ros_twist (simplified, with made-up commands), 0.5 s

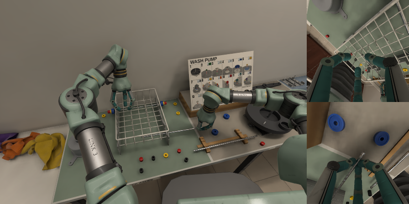R 510 -108 905, 0 3 -100, -99 -14 0, 3, tips 0 -13 147, 4 5 146, -7 6 144. L 546 298 1072, -34 0 -94, 94 -1 -34, 40, tips 0 28 147, 24 -14 147, -24 -14 147. Base. Camera 42 176 1571, 72 -3 -69, -6 -100 -2

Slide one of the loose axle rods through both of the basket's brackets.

right_twist: {linear: {x: -0.017, y: 0.119, z: 0.001}, angular: {x: -0.01, y: 0.00, z: 0.00}}
right_gripper: {position: 0.000}
right_thumb: {thumb_x: 0.000, thumb_y: 0.000, thumb_z: 0.000}
right_index: {index_x: 0.000, index_y: 0.000, index_z: 0.000}
right_middle: {middle_x: 0.000, middle_y: 0.000, middle_z: 0.000}
left_twist: {linear: {x: 0.000, y: 0.001, z: 0.000}, angular: {x: 0.00, y: 0.00, z: 0.00}}
left_gripper: {position: 0.041}
left_thumb: {thumb_x: 0.000, thumb_y: 0.000, thumb_z: 0.000}
left_index: {index_x: 0.000, index_y: 0.000, index_z: 0.000}
left_middle: {middle_x: 0.000, middle_y: 0.000, middle_z: 0.000}
cmd_vel: {linear: {x: 0.000, y: 0.000}, angular: {z: 0.000}}
